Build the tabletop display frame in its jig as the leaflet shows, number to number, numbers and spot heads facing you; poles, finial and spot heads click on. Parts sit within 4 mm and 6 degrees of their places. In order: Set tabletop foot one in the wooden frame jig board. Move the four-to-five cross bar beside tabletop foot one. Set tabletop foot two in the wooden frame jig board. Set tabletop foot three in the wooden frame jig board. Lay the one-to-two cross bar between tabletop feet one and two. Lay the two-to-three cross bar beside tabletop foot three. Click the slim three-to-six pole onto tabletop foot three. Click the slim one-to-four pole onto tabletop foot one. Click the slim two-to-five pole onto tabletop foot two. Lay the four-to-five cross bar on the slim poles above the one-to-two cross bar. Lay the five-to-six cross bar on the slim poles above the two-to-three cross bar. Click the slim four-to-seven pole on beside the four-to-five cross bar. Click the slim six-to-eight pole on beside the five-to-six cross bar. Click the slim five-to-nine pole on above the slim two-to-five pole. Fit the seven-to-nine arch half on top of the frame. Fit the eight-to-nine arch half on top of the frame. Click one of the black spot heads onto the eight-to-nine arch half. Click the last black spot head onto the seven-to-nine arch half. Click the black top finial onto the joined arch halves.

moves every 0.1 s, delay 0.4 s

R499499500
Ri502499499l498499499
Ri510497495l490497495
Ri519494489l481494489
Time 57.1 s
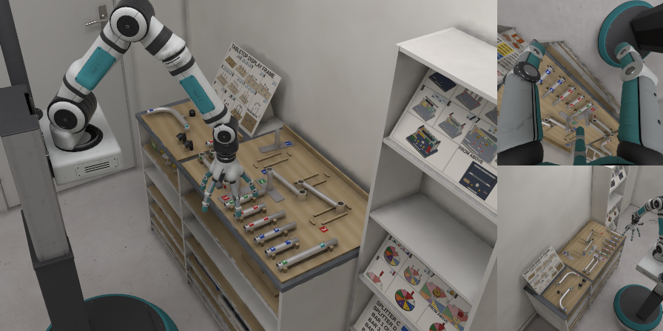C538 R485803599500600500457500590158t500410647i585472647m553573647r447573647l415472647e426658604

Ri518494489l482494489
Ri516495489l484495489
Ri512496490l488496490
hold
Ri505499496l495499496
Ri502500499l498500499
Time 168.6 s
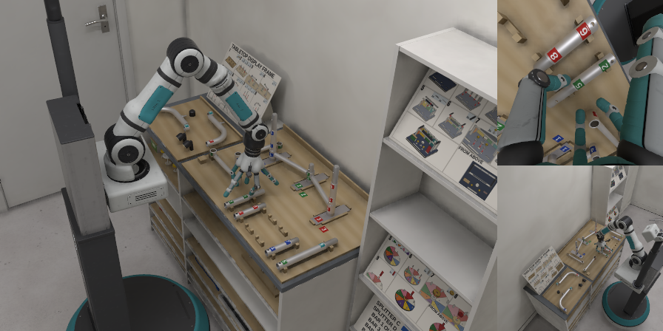C538 R499856675486599492447499585059t500463646i613463629m522531646r478531647l387463629e451712657

R498510498t500505500m497496500r504495500
Rt500505500m497496500r504495500
R499501499t500505500m497496500r504495499
Rt500505500m497496500r504495499
Rt500505500m497496500r503495500
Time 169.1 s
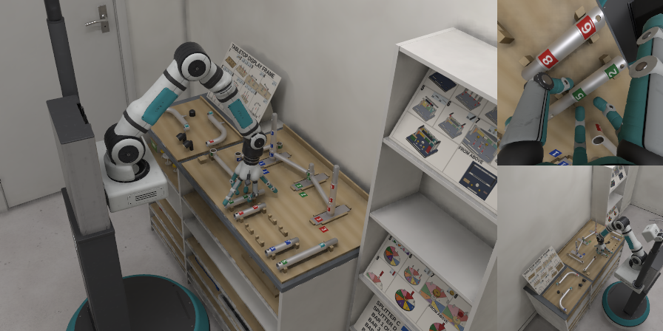C538 R499866674487599491447501585044t500470646i613463629m518525646r482524647l387463629e457717659

Rt500505500m497496500r503496500
Rt500499500m497496500r503496500
Rm497496500r500500499
Rm497496500r500500499
Rm497496500
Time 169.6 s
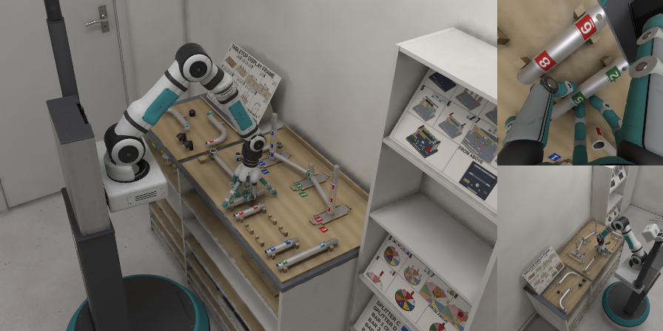C538 R498867674487599491447501585029t500477647i613463629m514519647r488517646l387463629e457718660

Rm497496500
Rt500510495i499500501m495493495r505493496l501501501
Rt500523487i497501503m489484487r511484489l504501503
Rt500532478i494502506m484477479r516477482l506502506
Rt500532478i493502506m485477480l507502506
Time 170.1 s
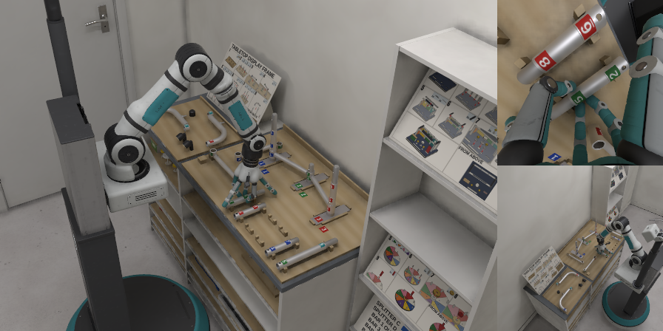C538 R498867674487599491447501585025t500476647i613463629m510514647r489516646l387463629e457718660

Rt500531478i493502506m488478482l506502505
R500494499i494502505m489477483r511480484l505502504
R500489499i494502505r511479484l504502503
R499483499l503501502
R499478499
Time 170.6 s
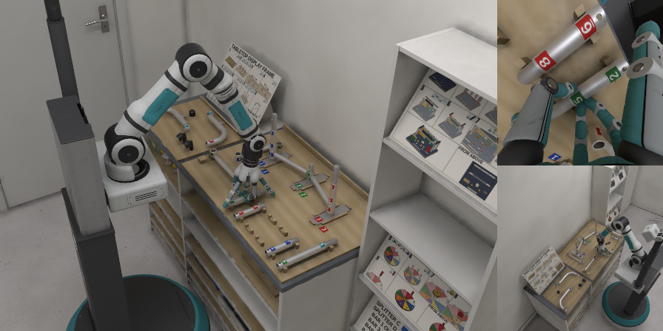C538 R498867674487599491447501585017t500479645i606465635m506513644r493513644l395466636e457718660

R507474503502500494500m490477483l502501501
R517473508505499487500l503501502
R526474512507498480500
R532476514509498476500m490476483r510478484l504501502
R534478515511498474500
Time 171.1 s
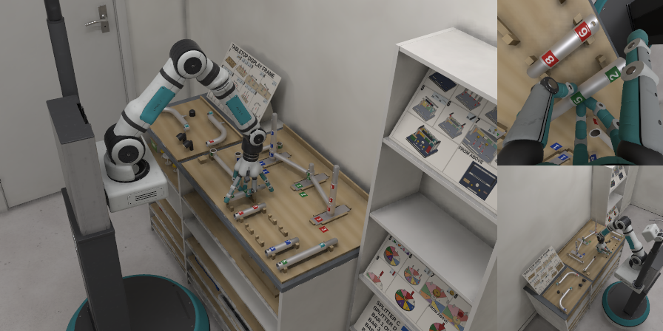C538 R499859674488599491447501585017t500479645i600467640m507512645r493513644l400468640e453714658

R535479515513498473500
R535480515514498473500m491476483l503501501
R534480515515498474500r509478484l504501502
R535480515516498474500
R535480515518498475500m491476483l504501502
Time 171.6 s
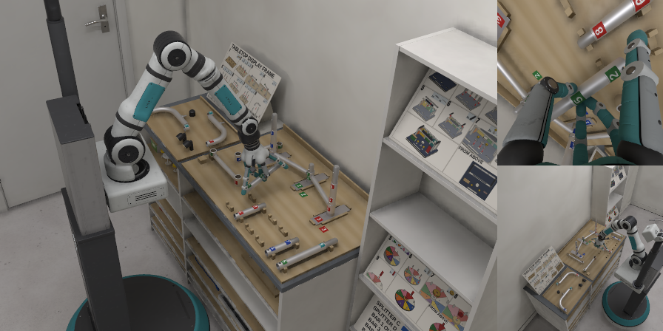C538 R515847682528596508446509584017t500479645i600467640m507512645r493513644l405469643e442706654

R536480514519498476500
R537480515519497477500
R538480517520496477500m492476483r508477484
R541480517520495477500
R538484516517495480500
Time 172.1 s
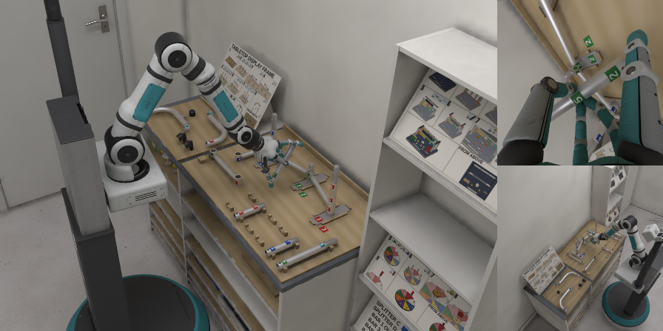C538 R538834693568563537447507585017t500479645i600467640m507512645r493513644l410471645e445707652

R534489514514496484500t500531477m493476483
R523499509509498490500
R510508504504499496500
R502508501m493476484r507477485
hold
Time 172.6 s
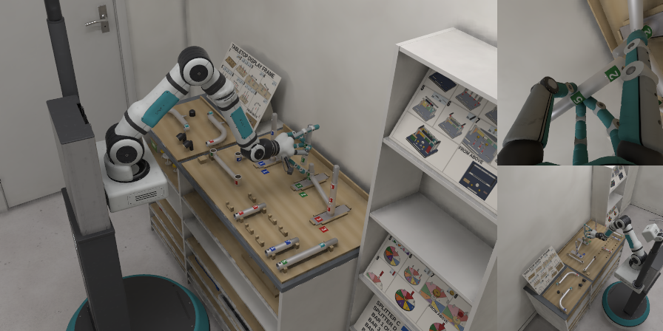C538 R558824704580520557442500581017t500479645i600467640m507512645r493512644l411471645e462721654

hold
hold
R500500499500501500500m494475485
R500502500501503499500
R500504501501505499500
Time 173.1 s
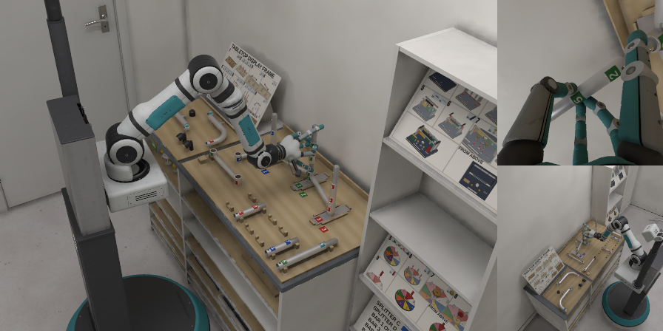C538 R561826705580516558441500581017t500479645i600467640m507512645r493512644l411471645e466726655

R499505501500505499500
R499505499t500532477m495475484r506477485
R499505499
R500504499
R500504499
R499505499
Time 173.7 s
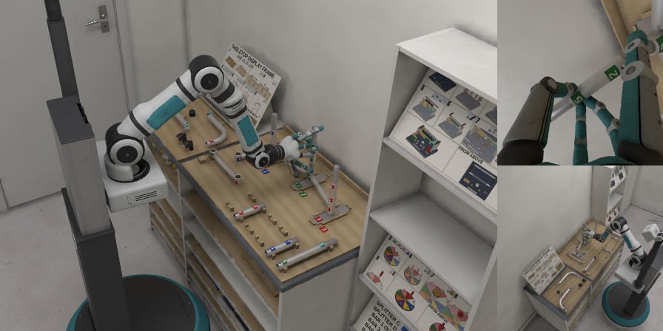C538 R561828705583514553446500584017t500479645i600467640m508512645r493512644l411471645e467728658

R499505499t500531477m496475484r505477485
R500505499
R500504499
R499504499
R499505499
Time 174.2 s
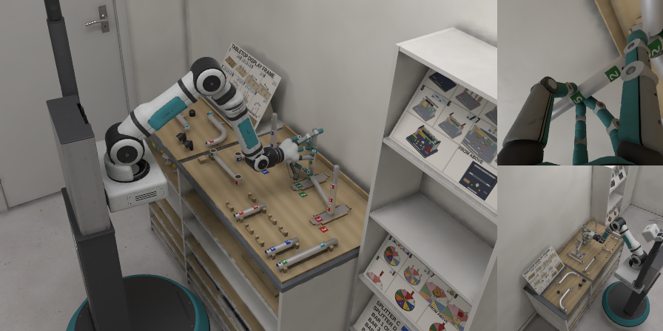C538 R561831705583514553446500584017t500479645i600467640m507512645r493512644l411471645e468730659

R500505499
R500505499m497475485r504477486
R499504499
R499505499
R500505499
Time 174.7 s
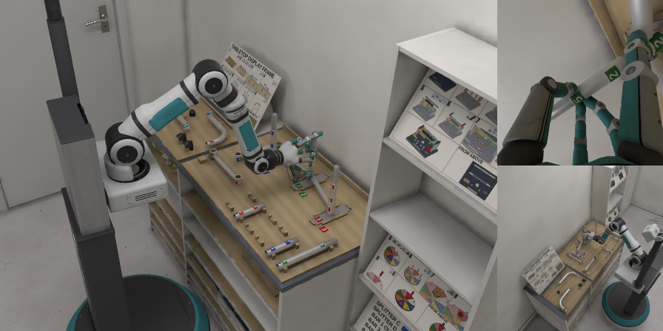C538 R561834705583514553446500584017t500479645i600467640m507512645r493512644l411471645e470732659

R500505499
R499506499
R499508499m499475486r504477486
R500499499500500500500
Rt500531478m486479482r515480483
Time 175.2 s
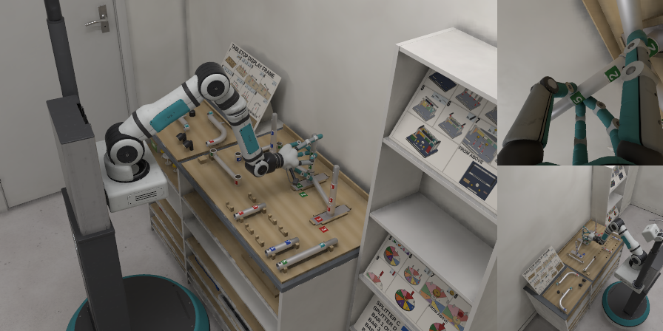C538 R562837705584514553446500584017t500479645i600467640m507512645r492512644l411471645e471734659

hold
R499500499
hold
Rt500530479i499500500m488477481r512479483
hold
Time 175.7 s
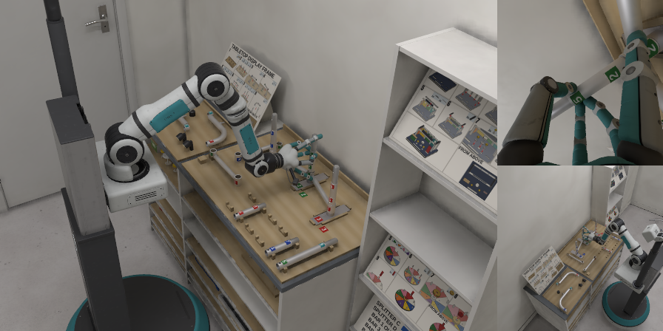C538 R562837705584514553446500584017t500479645i600468640m506512645r492512644l411471645e471735660

R499502500501499501500
R499505500501499502500i495501503
R499508500i494502504
R498511500
Rm488478482r514480483
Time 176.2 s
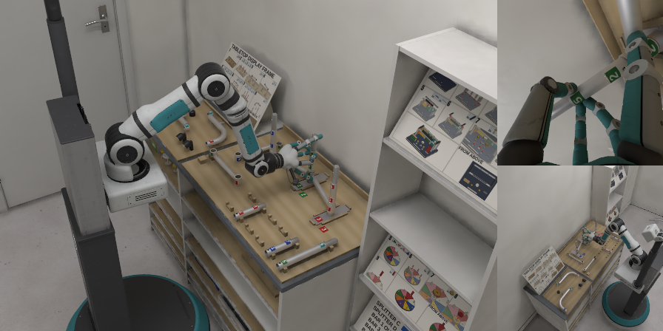C538 R562837705584514553446500584016t500479645i599468640m506512645r493512644l411471645e471735660

Ri497502502
R499506500
R499502500
R499501500
hold
hold
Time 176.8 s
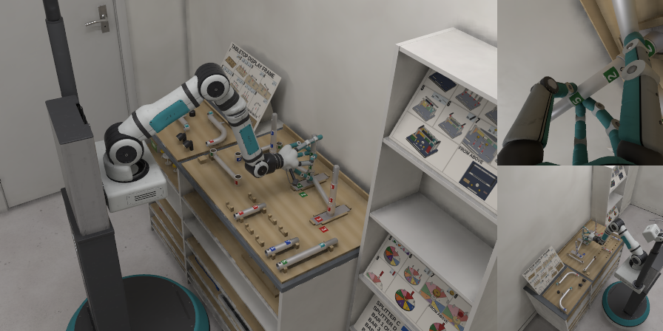C538 R561838705584514553446500584016t500479645i597467641m505512644r492512644l411471645e472735660

R499501499t500519489i499501501m492486490r508487491
R499500499500500501500t500503499i499500500m498497499r501498499
Rt500499500i500499500m500501500r500501500
Ri501500500
R498500499t500500499m501500499r500500499
R495498497t500500499m501500499r500500499
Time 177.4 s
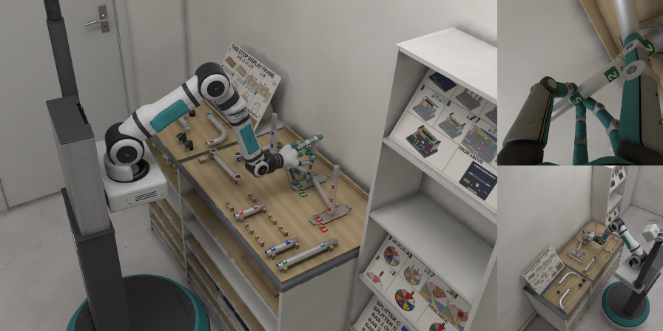C538 R561838705583515553446499584018t500478645i596469642m505513645r492513644l411471645e471734659

R492495495t500497499i499500500m502502499r498503499
R489491493t500491500i504498497m508509501r493508501l489497494
R483485489500500501500t500488501i506498496m511513502r490512502l487496492
R477480485499501503500i509497493m511512502r491511502l484495489
R470474481497502507500t500496501i508498494r494507502l487496491
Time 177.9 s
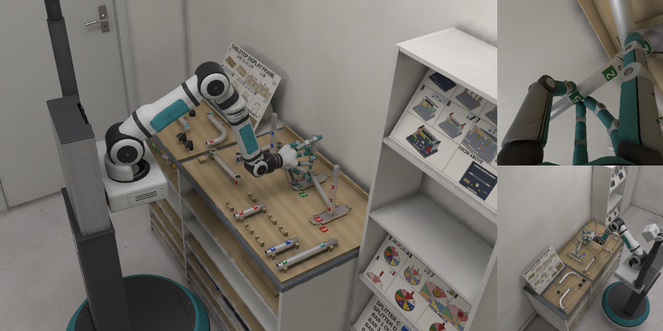C538 R560837705583516553446499584021t500476645i597468642m507514644r492514644l411471645e471734659

R466470479495503509500t500500501m504503501l490497493
R465469479495504510500i505499496l494498495
R465470480495504510500t500501500i504499497r499501500l496498496
R463472486495503510500i504499497l497499497
R460473494495502510500
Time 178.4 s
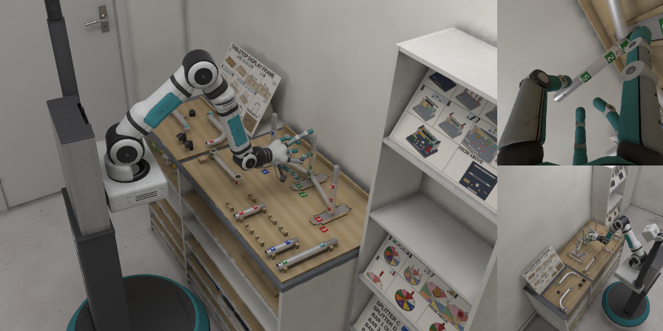C538 R547826696583525550449498586051t500465647i605466636m519527646r481527646l392465633e457716653

R456478511494498512500i504499496
R454483528493495514500
R456490541492492515500
R461495547492491515500i502499498
R472497537494493512500
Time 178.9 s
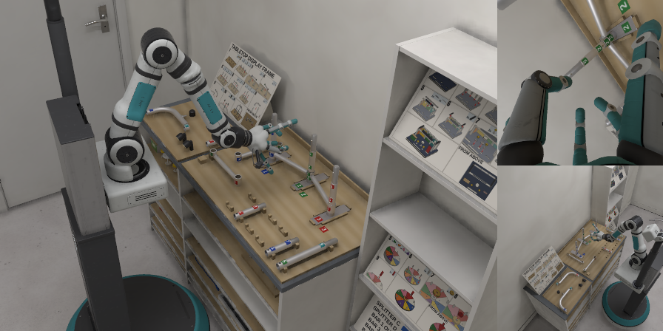C538 R528814690579543543453497588052t500466647i609465633m520527647r480528646l388464629e433700647

R482498525496495509500
R487499518496496507500i504499496
R488499518496497506500
R487499518497497505500
R487499517497497505500i504498496
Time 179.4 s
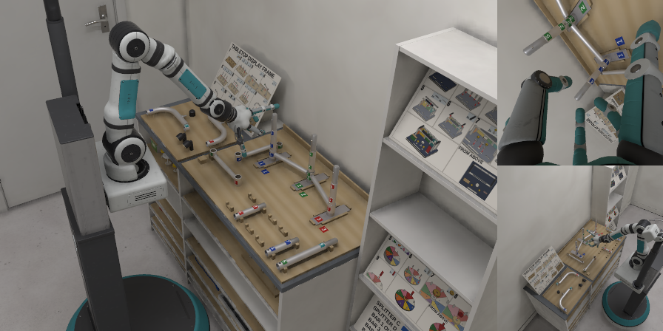C538 R508811709561565545444496583052t500466647i609465633m520527647r480528646l388464629e413694644

R491499512498498504500
R495499506
Ri504499496
hold
hold
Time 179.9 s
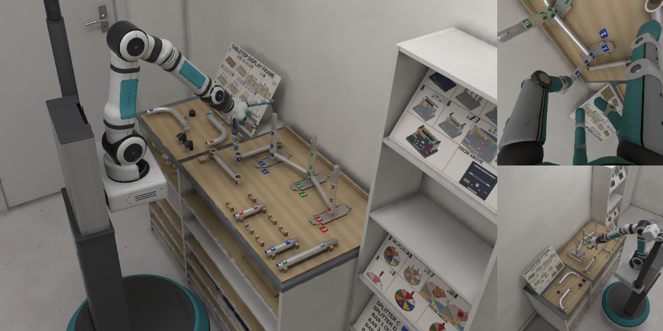C538 R501810718552574543440496580052t500466647i609465632m520527647r480528646l388464629e411694645

Ri503499497
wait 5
R499499500
R499499501
R499499503500500501500
R500499504
R500499511498501502500
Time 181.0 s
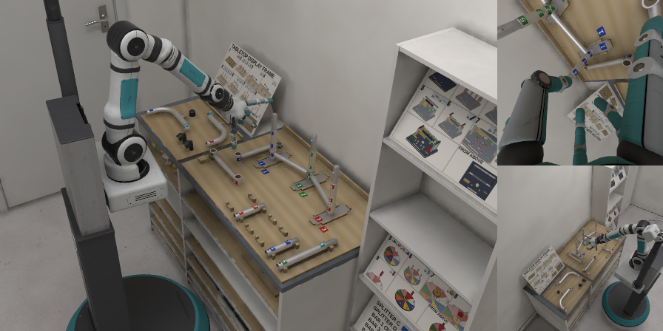C538 R500810720552574543440496580052t500466647i612464630m520527647r480528646l388464629e411694646

R500498523496501505500
R501501536493502508500
R502507546491502512500
R504517547490501515500
R507529539489501516500
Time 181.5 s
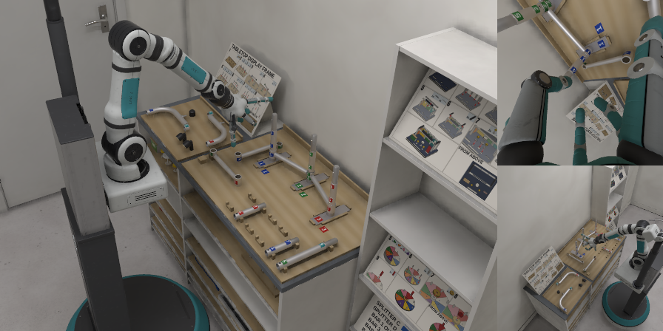C538 R500810724549577541440496580052t500466647i612464630m520527647r480528646l388464629e412694647

R511538527489502516500
R514544517489502516500
R514547511489502516500
R514549508489502515500
R513547506491502512500
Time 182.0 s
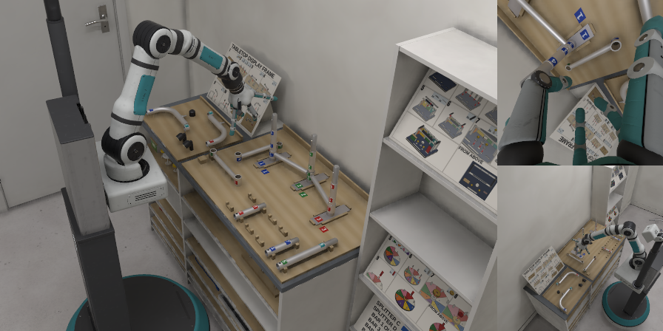C538 R503823747527594521444497583052t500466647i612464630m520527647r480528646l388464629e430706671

R510541505493501509500
R506532503496501505500
R503523501498500502500
R501514499
hold
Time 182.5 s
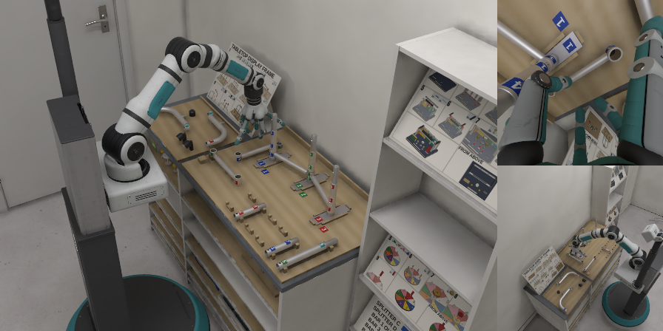C538 R509849752503600501448500585052t500466647i612464630m520527647r480528646l388464629e449729689

hold
hold
hold
R499510499t500503500i501500499m498497500r501498500
R499520498t500505500m497495500r502496500
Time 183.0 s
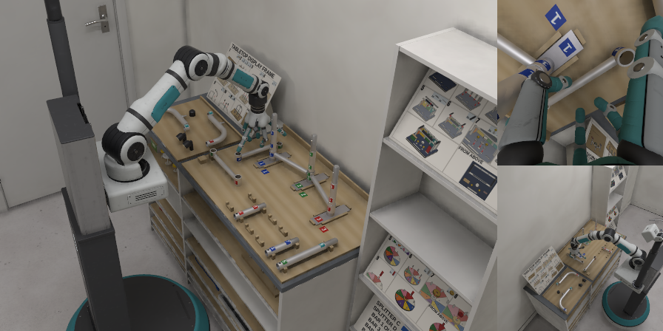C538 R510856752501600499448501585052t500466647i612464630m520527647r480528646l388464629e452735691

R500523498
R500518499t500505500i502499498m497495500r503496500
R499513499t500505500m497495500r503496500
R499508499t500505500m496496500
R500504499t500505500m496495500r503496500
Rt500505500m496495500r503496500
